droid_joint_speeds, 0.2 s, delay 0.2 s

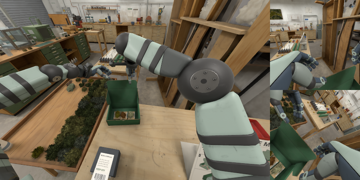R joints 136 -10 57 56 68 -33 -24, 568 32 351, -14 -1 -99, 99 4 -14, 65, tips 13 1 105, 17 78 106, 3 79 105, -10 79 102. L joints 132 50 51 94 18 -14 -12, 613 165 347, 10 -75 -66, -99 -4 -10, 36, tips 13 -15 104, 18 -63 106, 3 -64 105, -10 -64 102. Torso joints 805. Base. Head 0 43. Camera 139 3 664, 73 0 -68, 0 -100 0

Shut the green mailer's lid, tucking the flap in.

[0.00, 0.00, -0.01, -0.01, 0.00, 0.00, 0.00, 0.18, 0.000, 0.000, 0.000, 0.000, 0.000, 0.000, 0.000, 0.000, 0.000, 0.000, 0.000, 0.000, -0.31, -0.14, -0.02, 0.12, -0.25, 0.37, 0.00, 0.56, 0.000, 0.000, 0.000, 0.000, 0.000, 0.000, 0.000, 0.000, 0.000, 0.000, 0.000, 0.000, 0.000, 0.000, 0.000, 0.00, 0.00, 0.00]
